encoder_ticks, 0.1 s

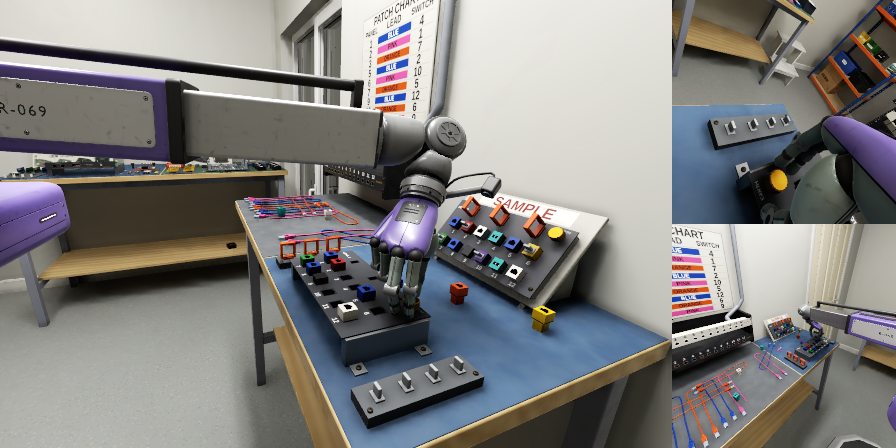R joints 3 86 224 -28 -110 128, 683 -130 61, 0 0 -100, -71 -70 0, 39, tips 14 22 121, 24 76 123, 6 77 123, -8 30 75, -18 31 66. Torso joints 692. Base. Camera 488 -483 285, 23 93 -29, 97 -24 2
2088,3027,224,1727,794,3503,39,14,22,121,24,76,123,6,77,123,-8,30,75,-18,31,66,692,0,0,2048

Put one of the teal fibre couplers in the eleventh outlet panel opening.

2088,3029,223,1727,793,3501,37,15,22,122,23,74,123,6,74,122,-8,31,77,-18,32,68,692,0,0,2048
